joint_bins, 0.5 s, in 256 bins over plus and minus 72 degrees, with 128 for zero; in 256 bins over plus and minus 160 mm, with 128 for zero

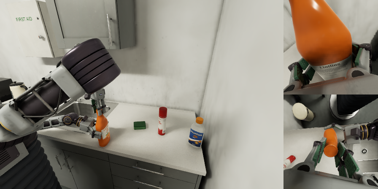R joints -18 123 20 125 -64 72 -116, 438 -310 1167, 0 0 -100, 37 93 0, 36. L joints 36 8 -69 94 -122 29 -23, 439 -317 1017, 13 -94 -31, -99 -14 0, 98. Torso joints 452. Camera -130 -743 1576, 87 25 -42, 27 -96 -1

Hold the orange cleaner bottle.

128 129 127 129 127 126 134 60 128 128 128 128 128 128 128 203 128
